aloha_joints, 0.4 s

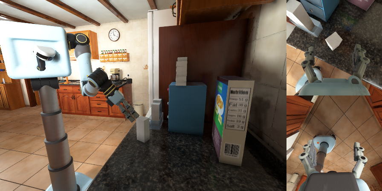R joints 30 0 86 0 -115 0, 516 -241 1029, 0 0 -100, 0 -100 0, 104. L joints 24 -1 87 -38 -93 -119, 548 371 1040, 24 60 -76, 93 -36 0, 104. Torso joints 632. Camera 1076 108 1257, -84 50 -21, 52 86 -3
[0.413, -0.022, 1.517, -0.670, -1.615, -2.074, 1.00, 0.515, -0.001, 1.497, -0.002, -2.008, 0.000, 1.00, 0.632]

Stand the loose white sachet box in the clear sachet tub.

[0.586, -0.039, 1.244, -0.732, -1.728, -1.769, 1.00, 0.516, -0.001, 1.497, -0.001, -2.009, 0.000, 1.00, 0.632]
